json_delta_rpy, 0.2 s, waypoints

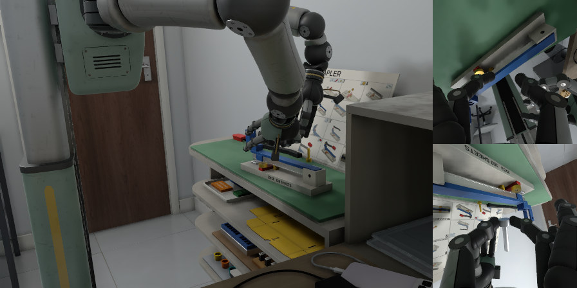R 455 -102 911, 23 76 -60, -92 38 12, 12, tips 0 -16 144, 23 79 145, 0 13 146, -23 78 145. L 548 -50 915, -35 -23 -91, -32 -88 35, 30, tips 0 25 145, 23 -102 129, 0 -23 146, -23 -101 130. Base. Camera 30 -1125 1203, 24 94 -25, 96 -26 -6

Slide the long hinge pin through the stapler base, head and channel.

{"right": {"position": {"x": -28.9, "y": -18.9, "z": -8.7}, "rotation": {"roll": -4.4, "pitch": 12.3, "yaw": -3.0}, "grip": 0.00, "thumb": {"thumb_x": 0.0, "thumb_y": 12.7, "thumb_z": -5.2}, "index": {"index_x": 0.0, "index_y": -0.4, "index_z": 0.2}, "middle": {"middle_x": 0.0, "middle_y": -20.8, "middle_z": -9.4}, "ring": {"ring_x": 0.0, "ring_y": -0.4, "ring_z": 0.2}}, "left": {"position": {"x": 0.4, "y": 0.3, "z": -0.5}, "rotation": {"roll": 0.1, "pitch": -0.1, "yaw": 0.1}, "thumb": {"thumb_x": 0.0, "thumb_y": 0.0, "thumb_z": -0.1}, "index": {"index_x": 0.0, "index_y": 0.6, "index_z": 0.6}, "middle": {"middle_x": 0.0, "middle_y": 0.0, "middle_z": -0.2}, "ring": {"ring_x": 0.0, "ring_y": -1.2, "ring_z": -0.8}}}
